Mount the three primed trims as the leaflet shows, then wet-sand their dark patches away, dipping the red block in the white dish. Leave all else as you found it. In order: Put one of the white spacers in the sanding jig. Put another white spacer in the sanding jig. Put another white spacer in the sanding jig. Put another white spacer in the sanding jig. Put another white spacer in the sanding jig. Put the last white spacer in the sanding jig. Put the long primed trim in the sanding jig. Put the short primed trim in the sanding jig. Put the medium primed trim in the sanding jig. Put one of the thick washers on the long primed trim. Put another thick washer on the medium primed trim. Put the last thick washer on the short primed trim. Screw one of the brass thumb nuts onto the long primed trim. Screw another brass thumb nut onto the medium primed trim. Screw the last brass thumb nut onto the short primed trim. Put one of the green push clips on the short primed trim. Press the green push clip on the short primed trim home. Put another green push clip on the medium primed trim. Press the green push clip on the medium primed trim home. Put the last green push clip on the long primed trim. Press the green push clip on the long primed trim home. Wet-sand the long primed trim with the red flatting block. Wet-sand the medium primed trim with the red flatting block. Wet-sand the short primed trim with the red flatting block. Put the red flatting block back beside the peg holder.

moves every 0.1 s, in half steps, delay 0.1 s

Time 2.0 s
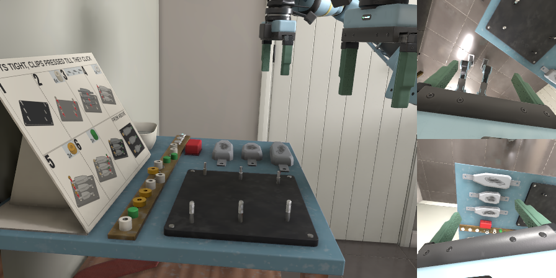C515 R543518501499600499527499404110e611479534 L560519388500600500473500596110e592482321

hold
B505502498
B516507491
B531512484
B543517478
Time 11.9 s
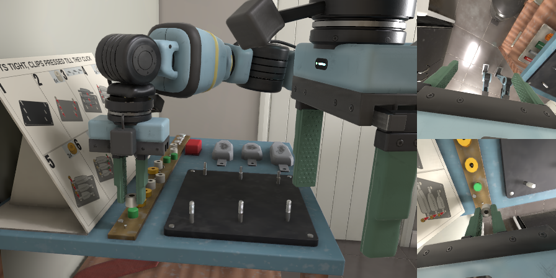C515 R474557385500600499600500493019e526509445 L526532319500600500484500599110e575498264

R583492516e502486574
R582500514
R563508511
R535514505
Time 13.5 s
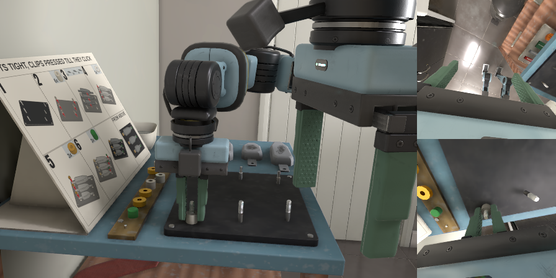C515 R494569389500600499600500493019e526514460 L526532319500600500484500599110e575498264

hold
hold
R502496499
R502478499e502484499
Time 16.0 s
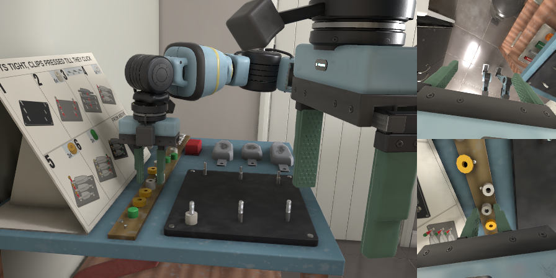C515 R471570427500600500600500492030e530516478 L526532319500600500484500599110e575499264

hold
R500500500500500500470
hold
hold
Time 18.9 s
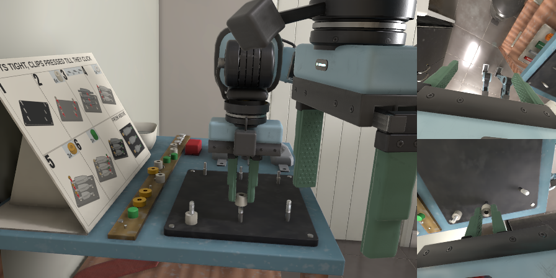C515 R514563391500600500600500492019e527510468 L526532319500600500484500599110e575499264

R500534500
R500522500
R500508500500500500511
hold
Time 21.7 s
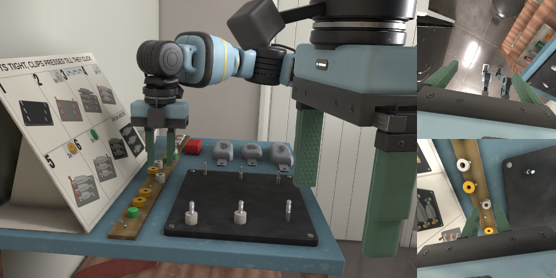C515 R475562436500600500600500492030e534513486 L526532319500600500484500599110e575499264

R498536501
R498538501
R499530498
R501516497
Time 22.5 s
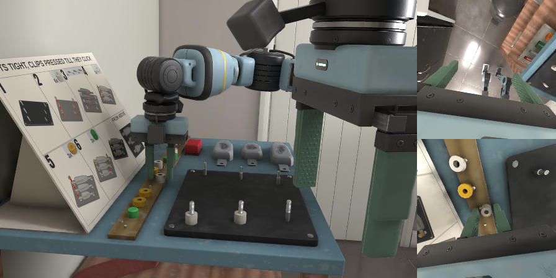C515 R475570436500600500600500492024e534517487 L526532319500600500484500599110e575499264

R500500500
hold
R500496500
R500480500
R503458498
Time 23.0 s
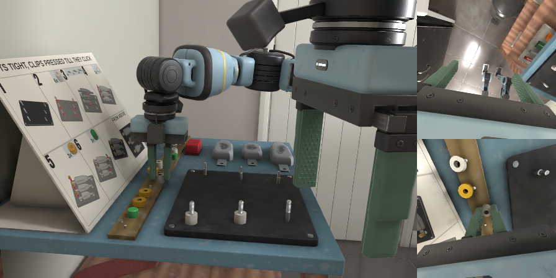C515 R475570436500600500600500492019e534516487 L526532319500600500484500599110e575499264

R517440486e504468502 Le498500501
R537434473e505462504
R559452458
R575478447
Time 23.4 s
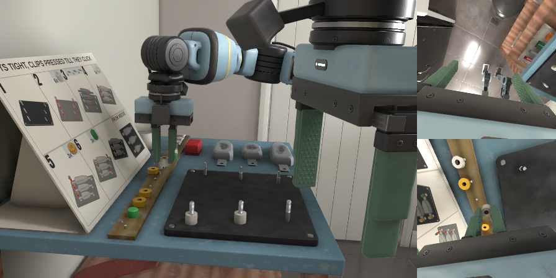C515 R479558433499600500600501492019e535511487 L526532319500600500484500599110e575499264

R580494443
R582500442
R582502442e498492494
R582502442e494488485
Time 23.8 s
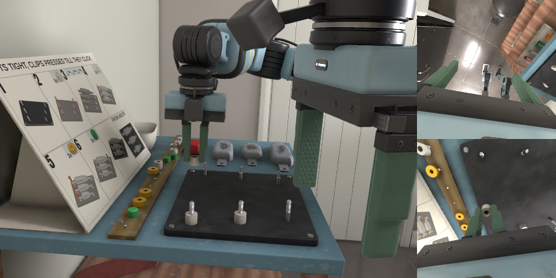C515 R496555421499600500600501492019e535509488 L526532319500600500484500599110e575499264

R581500441e492486477
R581500441
R581500441
R581498441
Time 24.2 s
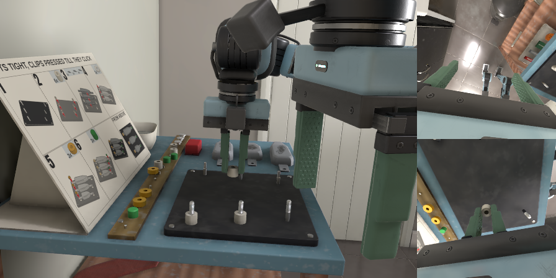C515 R514556408499600500600501492019e533506483 L526533319500600500484500599110e575499264

R578502445
R570504450
R550510464e491490465
R527514479
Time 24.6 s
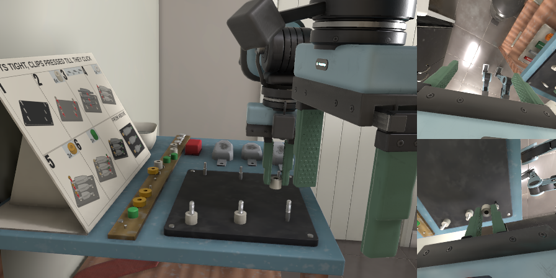C515 R532557395499600500600501492019e530504472 L526532319500600500484500599110e575499264

R510510493
hold
R500500500
hold
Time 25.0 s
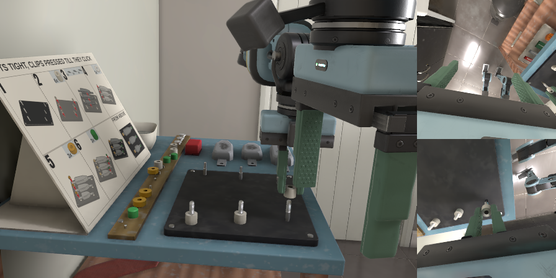C515 R535558394500600500600500492019e529504471 L526532319500600500484500599110e575499264

R500502500
R500510500
R500520500
R500530500
R500538500
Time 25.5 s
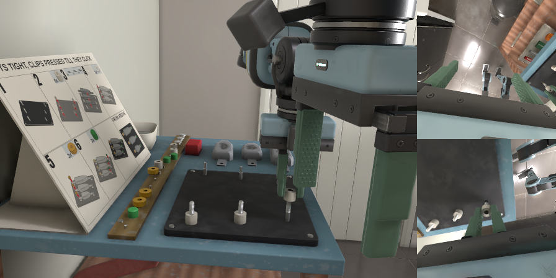C515 R534561394499600500600501492019e529506471 L526532319500600500484500599110e575499264

R500538500
R500534500
R500522500
R500510500500500500511
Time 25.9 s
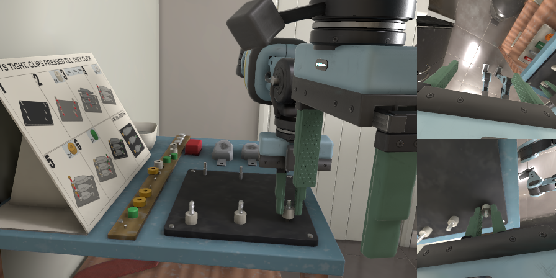C515 R534569394500600500600500492019e528510470 L526532319500600500484500599110e575499264

R500502500
hold
hold
R500496500
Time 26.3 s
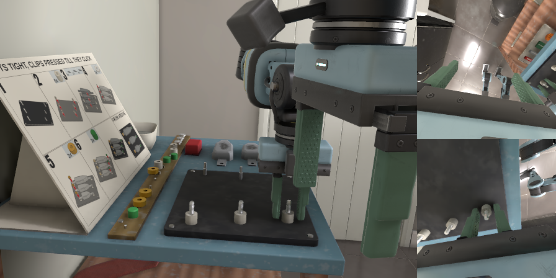C515 R534570394500600500600500492030e528511470 L526532319500600500484500599110e575499264

R500476500
R496456505
R479450522
R457454544e519480545
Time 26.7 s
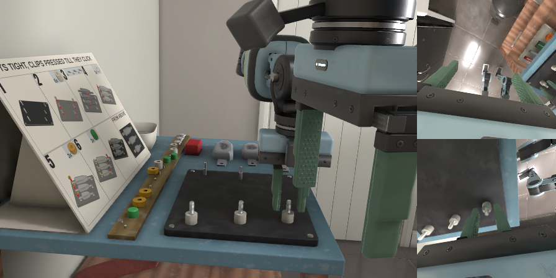C515 R534565394500600500600500492030e529508471 L526532319500600500484500599110e575499264

R441470562e524488561
R430488571
R425500575500500500500
R425502575
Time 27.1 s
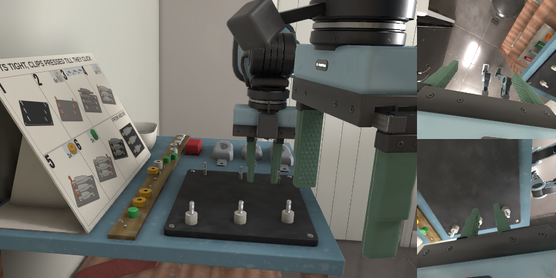C515 R522558406500600500600500492030e533506483 L526532319500600500484500599110e575499264

R426500577
R426500577e522508540
R426500577e519506531
R427500574e516502523
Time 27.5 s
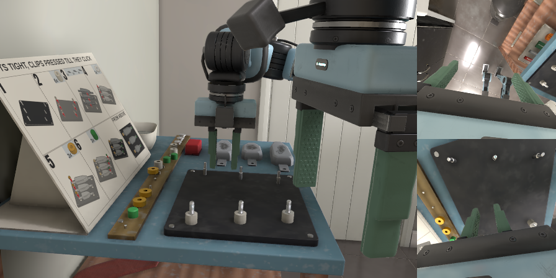C515 R506558423500600499600500492030e538510493 L526532319500600500484500599110e575499264

R427502574
R425498575
R425498575
R427500574
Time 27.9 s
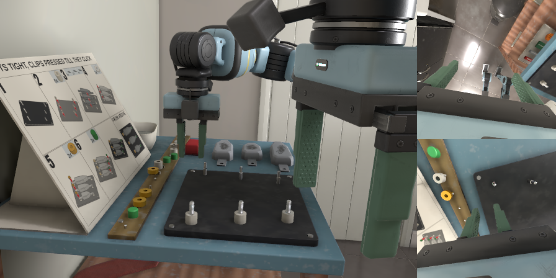C515 R487558442500600499600500492030e541511497 L526532319500600500484500599110e575499264

R428506573
R436512565e493500490
R455520545
R476524521
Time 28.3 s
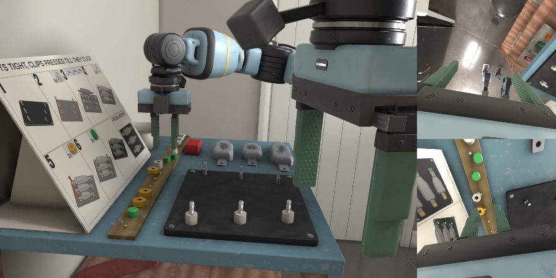C515 R474559455500600499600500492030e540512496 L526532319500600500484500599110e575499264

R492518506
R498506501
hold
hold
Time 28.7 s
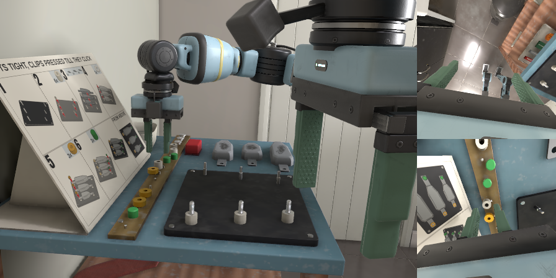C515 R471562458500600499600500492030e539514495 L526532319500600500484500599110e575499264

R500518500
R500534500
R500538500
R499530498
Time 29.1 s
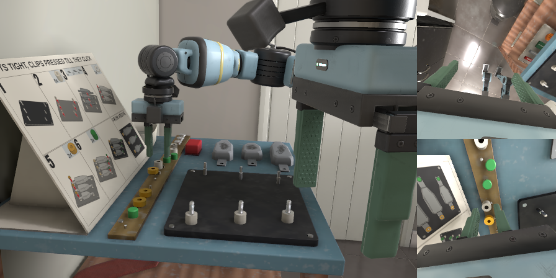C515 R471566458500600499600500492030e539515495 L526532319500600500484500599110e575499264

R500516500
R500506500
hold
R500500500500500500470
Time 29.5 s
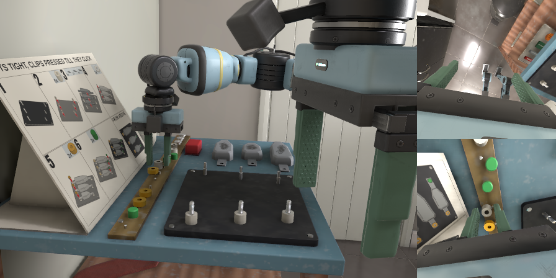C515 R471570458500600499600500492030e539517496 L526532319500600500484500599110e575499264

hold
hold
hold
R500496500
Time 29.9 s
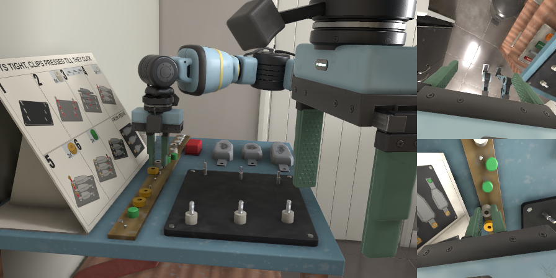C515 R471570458500600499600500492019e539517496 L526532319500600500484500599110e575499264

R500476500
R505452497
R528436488
R557434481e523470528 Le500500500
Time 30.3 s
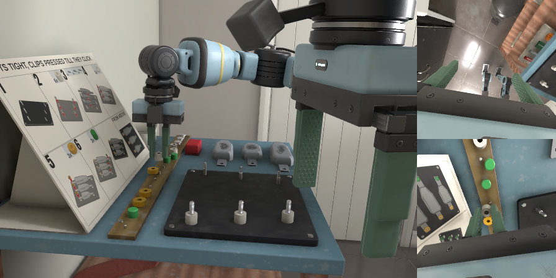C515 R472563458499600499600500492019e539515496 L526532319500600500484500599110e575499264

R581458474e534480540
R597484468e535494541
R605498465e533502538
R606500464e534500535
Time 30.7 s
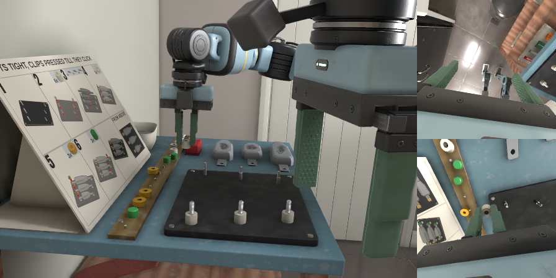C515 R490556452499600500600501492019e546511503 L526532319500600500484500599110e575499264

R606500464e529498529
R606502464e526498524
R606502464
R605502465
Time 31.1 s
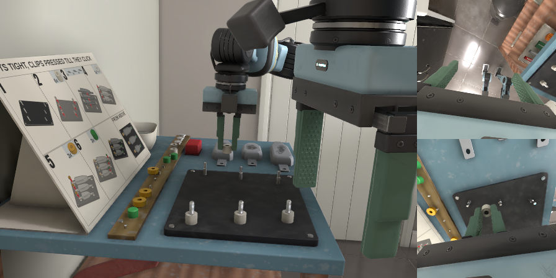C515 R513556444499600500600501492019e552511510 L526533319500600500484500599110e575499264

R602500465
R596504467
R569512477
R540516485
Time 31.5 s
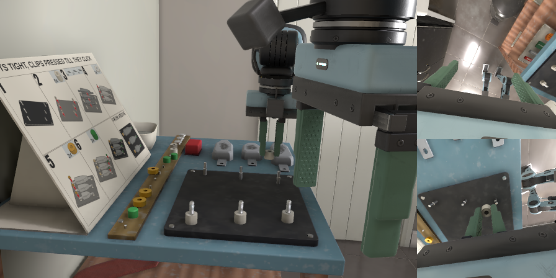C515 R535557437498600500600502492019e554511512 L526532319500600500484500599110e575500264

R519512492
hold
hold
hold
R500512500
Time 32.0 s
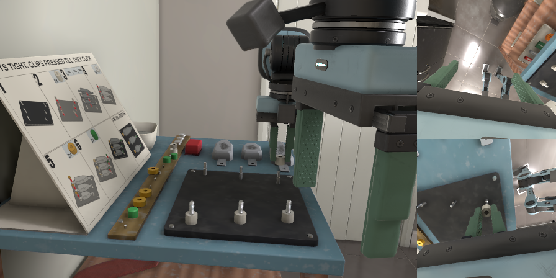C515 R538558436499600500600501492019e554511511 L526532319500600500484500599110e575500264

R500522500e501502502
R500524500
R498520501
R500524500
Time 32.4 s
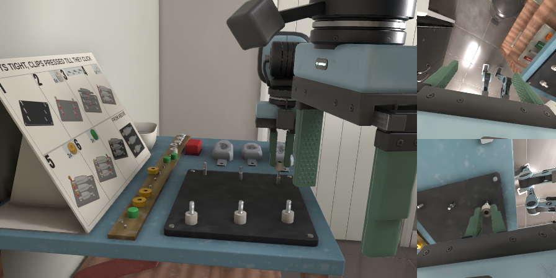C515 R538562436499600500600501492019e554512512 L526532319500600500484500599110e575499264

R500530500
R501528502
R500522500
R500514500
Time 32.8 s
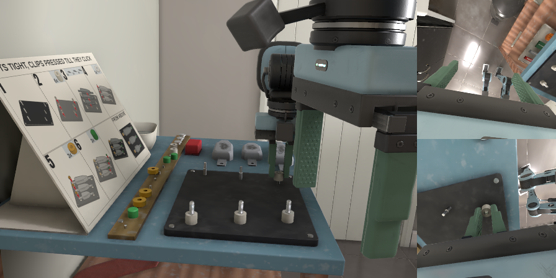C515 R538568436499600500600501492019e554514512 L526532319500600500484500599110e575499264

R500506500500500500511
hold
hold
hold
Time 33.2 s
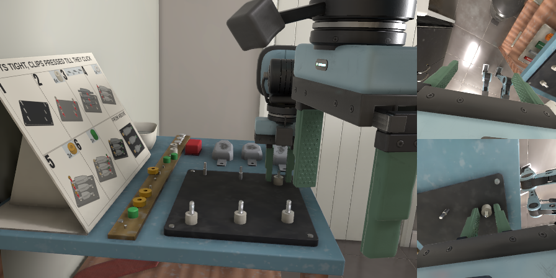C515 R538570436499600500600501492030e554515512 L526532319500600500484500599110e575499264

R500496500
R500478500
R495458503
R476450518
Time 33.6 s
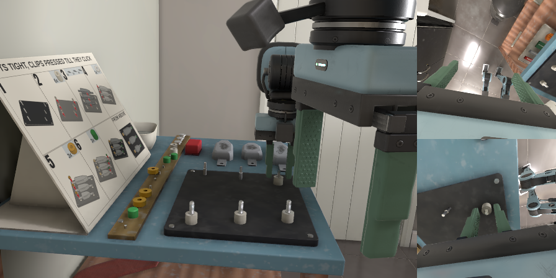C515 R538566436499600500600501492030e554515512 L526532319500600500484500599110e575499264

R455452537
R438470554
R424490563e525502519
R419500567
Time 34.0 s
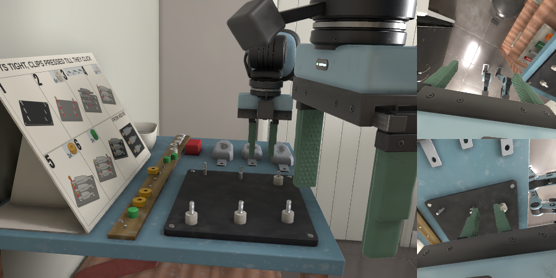C515 R525558447500600500600500492030e559513516 L526532319500600500484500599110e575499264

R418500568
R419502567
R418500568
R418500568
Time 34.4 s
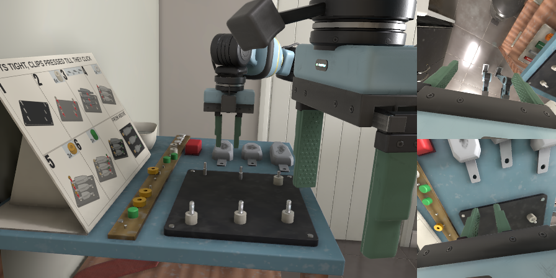C515 R509558460500600499600500492030e561514517 L526532319500600500484500599110e575499264

R419500567
R418502565e482494483
R418502565e475490478
R422506563
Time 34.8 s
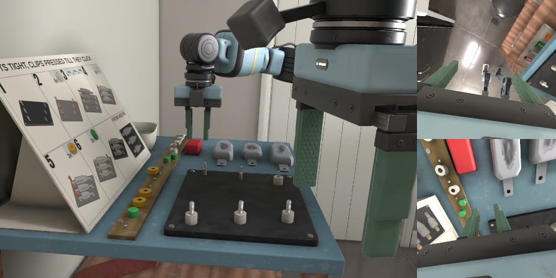C515 R489558477500600499600500492030e556514514 L526532319500600500484500599110e575499264

R428512558
R449518539
R475524520
R490518507
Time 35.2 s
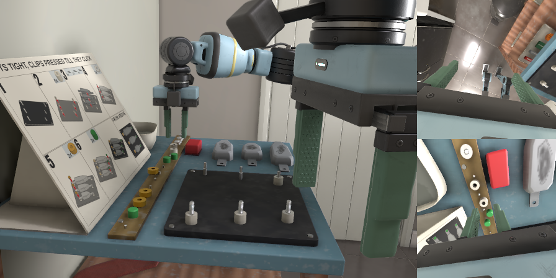C515 R479561485500600499600500492030e552515510 L526532319500600500484500599110e575499264

hold
hold
hold
R499518498
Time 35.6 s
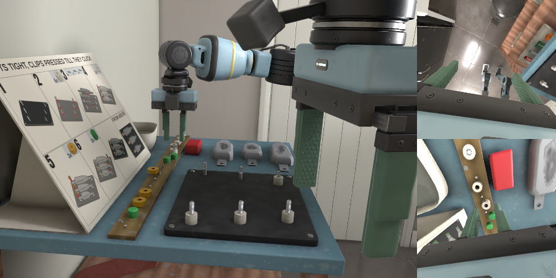C515 R478562486500600499600500492030e551515510 L526532319500600500484500599110e575499264

R498534497
R497538499
R500530500
R500518500
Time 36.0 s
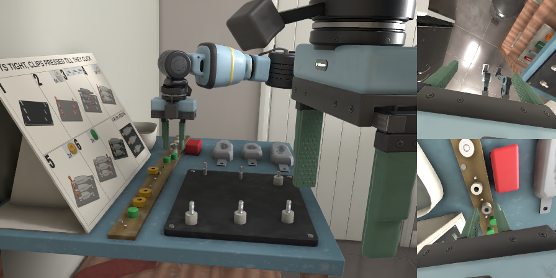C515 R477569486500600499600500492030e551518510 L526532319500600500484500599110e575499264

hold
hold
R500498500500500500470
hold
R500500500
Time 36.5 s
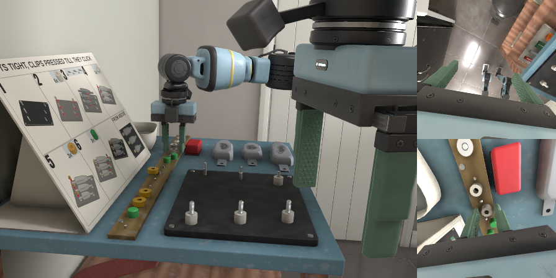C515 R477570486499600499600500492030e551518510 L526532319500600500484500599110e575499264

hold
hold
hold
R500496500
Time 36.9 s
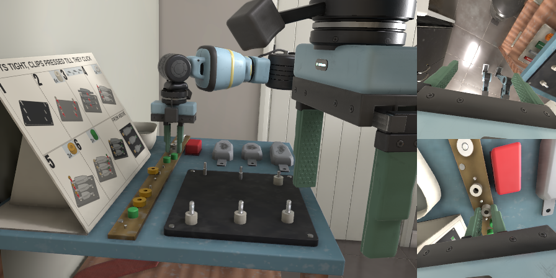C515 R477570486499600499600500492019e551518510 L526532319500600500484500599110e575499264

R500480500
R502460496
R513442484e505474504
R529434468
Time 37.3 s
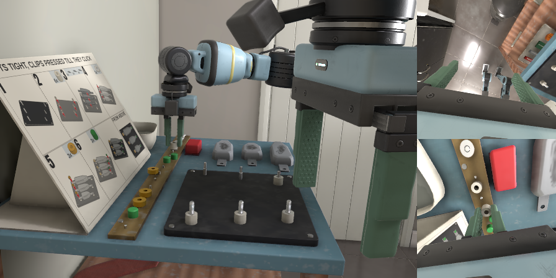C515 R479562484499600499600501492019e552515510 L526532319500600500484500599110e575499264

R546452450
R558478436
R564492430
R567498428
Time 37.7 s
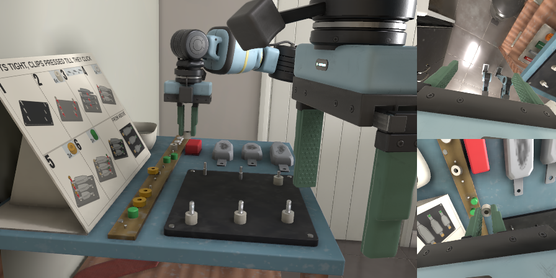C515 R489556473499600500600501492019e554513512 L526532319500600500484500599110e575499264

R567500428e509496506
R567502428e503490501
R566502426
R566502426
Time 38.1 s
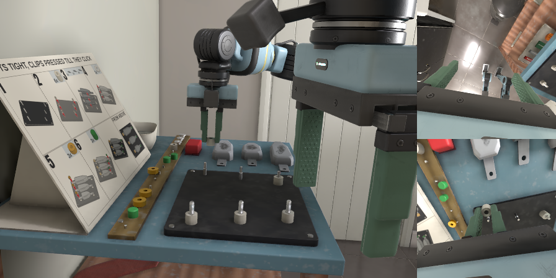C515 R505556456499600500600501492019e556512513 L526532319500600500484500599110e575499264

R564502430
R557504437
R540510456
R522516475
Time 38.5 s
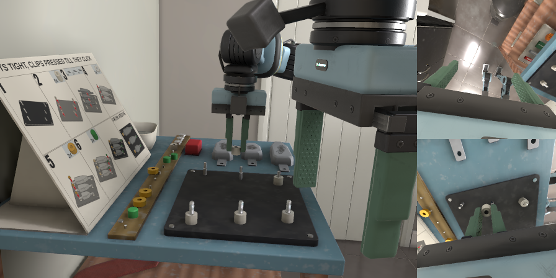C515 R517557443499600500600501492019e553512511 L526532319500600500484500599110e575499264

R509512492
hold
hold
hold
R500510500
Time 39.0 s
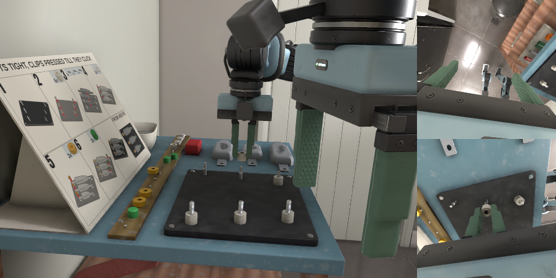C515 R518558441499600500600500492019e553513510 L526532319500600500484500599110e575499264

R500522500
R500524500
R500520500e500500500 Le502500499
R499524498
